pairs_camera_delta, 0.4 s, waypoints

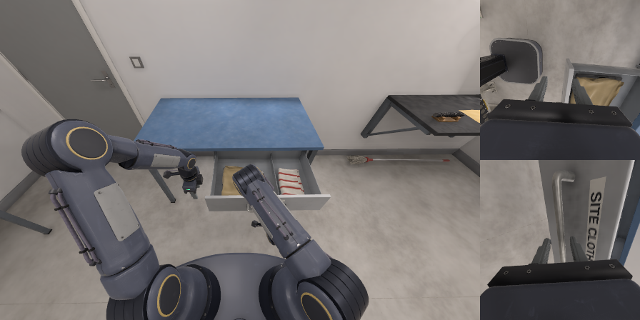R 154 296 904, -1 -10 100, -1 -100 -10, 40. L -206 147 755, 0 66 75, -1 -75 66, 50. Base. Camera 960, 0 -66 -75

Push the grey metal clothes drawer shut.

R: position x=-2 y=-8 z=+18 rotation rx=+1.0 ry=+0.0 rz=+0.0 | L: position x=+0 y=+0 z=+0 rotation rx=+0.1 ry=+0.0 rz=+0.0 | base forward=+0 left=+0 turn_left=+0.0
